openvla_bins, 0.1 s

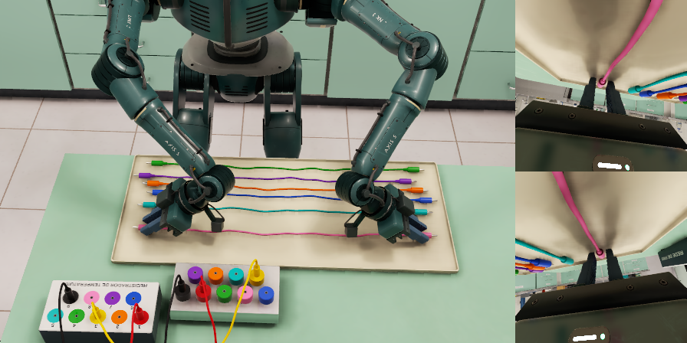R -236 115 1379, -74 44 52, -3 74 -67, 19. L 348 130 1365, 75 46 47, 3 -74 67, 20. Base. Camera 1114, 0 -68 -74

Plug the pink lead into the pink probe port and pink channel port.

128 128 128 128 128 128 45 128 128 128 128 128 128 45 128 128 128
